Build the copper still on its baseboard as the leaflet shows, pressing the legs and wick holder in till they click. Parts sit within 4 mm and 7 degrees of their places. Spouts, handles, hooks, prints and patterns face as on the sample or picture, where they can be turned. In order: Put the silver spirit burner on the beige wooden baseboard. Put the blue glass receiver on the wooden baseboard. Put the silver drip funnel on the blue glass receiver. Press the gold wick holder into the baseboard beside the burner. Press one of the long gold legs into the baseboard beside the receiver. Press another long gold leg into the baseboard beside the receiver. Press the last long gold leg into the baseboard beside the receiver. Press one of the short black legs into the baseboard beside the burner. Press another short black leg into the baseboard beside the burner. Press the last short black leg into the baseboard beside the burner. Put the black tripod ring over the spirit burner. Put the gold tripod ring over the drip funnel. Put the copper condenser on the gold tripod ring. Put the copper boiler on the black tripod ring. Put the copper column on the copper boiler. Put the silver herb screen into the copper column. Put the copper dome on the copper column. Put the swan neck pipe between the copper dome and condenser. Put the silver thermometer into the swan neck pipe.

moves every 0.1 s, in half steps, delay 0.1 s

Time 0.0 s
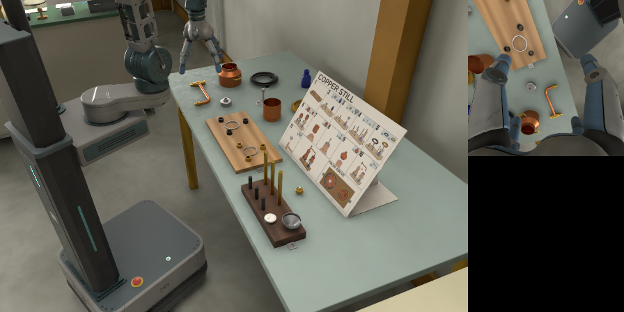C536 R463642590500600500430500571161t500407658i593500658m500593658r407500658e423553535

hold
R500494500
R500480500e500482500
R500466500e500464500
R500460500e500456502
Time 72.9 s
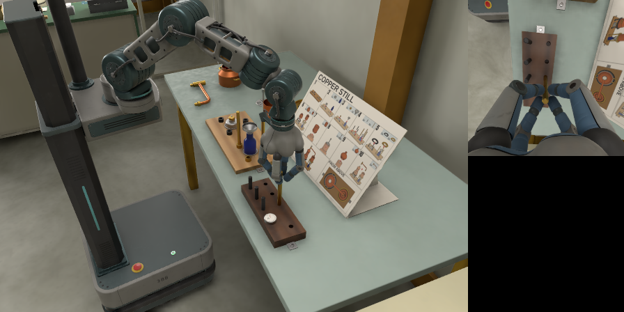C536 R523667453500600500594500466011t500485658i517500657m500515658r484500658e465571485

Rt500501500i496500500m500499500r506500500
Ri496500500r500500499
Rt500502499i499500500m500497499r502500499
Rt500513493i485500491m500482490r517500490
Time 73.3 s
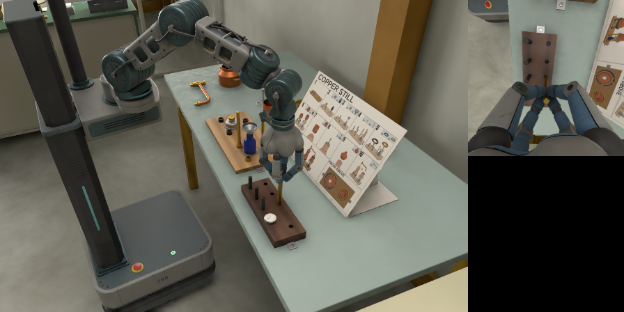C536 R523667453500600500594500466010t500486658i514500658m500515658r486500658e465571485

Rt500522487i472500481m500469479r532500479
Ri472500480m500469479
Ri473500482
hold
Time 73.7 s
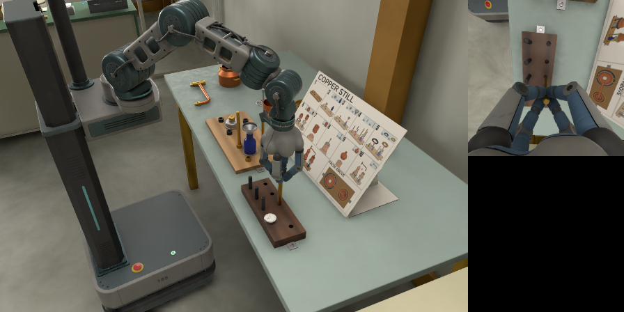C536 R523667453500600500594500466005t500488657i512500656m500512657r488500657e465571485

hold
R499470502
R498444507500498500500
R487444532500486500500
R477462559500474500500t500521487i472500480m500469478r531500478
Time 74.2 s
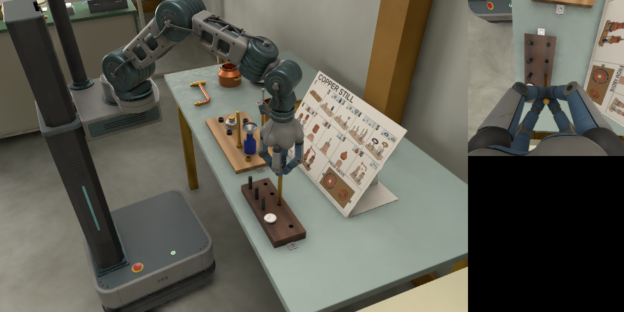C536 R522659455501600500595499470005t500488657i512500656m500512657r488500657e462566487

R472478573500468500500t500523485i468500476m500465474r535500474e463460534
R471488575500466502500t500526482i465500472m500462470r538500470e464470531
R471494575500464502500t500526482i463500470m500460468r539500468
R471494575500464500500
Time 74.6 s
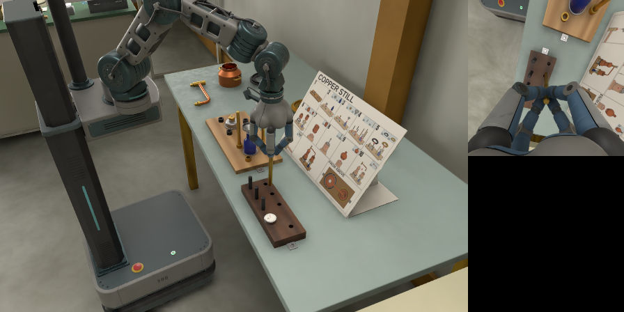C536 R516656471500600500600500494005t500489657i512500656m500512657r488500657e455559495

R471494575500464500500
R471496575500462502500
R471496575502462501500
R471496575502464501500
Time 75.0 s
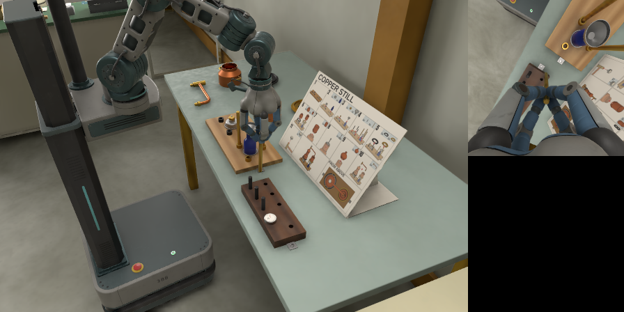C536 R509655489501600500597499525005t500489657i512500656m500512657r488500657e448553502

R470496573500466500500
R474500570500466500500
R479510557500470502500
R483520541502478501500
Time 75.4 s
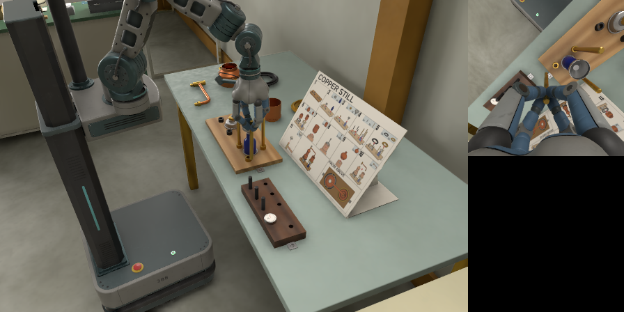C536 R504656502501600499589500545005t500489657i512500656m500512657r488500657e444550507

R491516521502488501500
R498504507
R500498500500500500500
hold
R500500502
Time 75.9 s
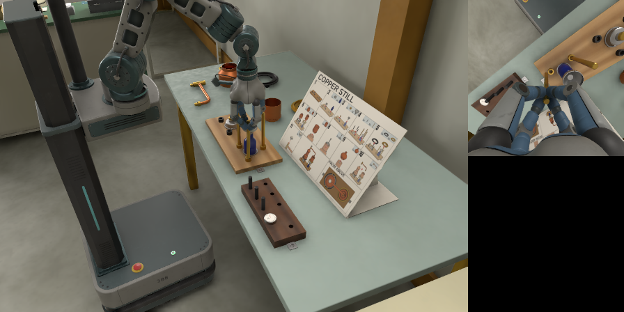C536 R503658504500600500587500550005t500489657i512500656m500512657r488500657e444550508

R499500515
R498504527500500498500
R498510525
R499516515
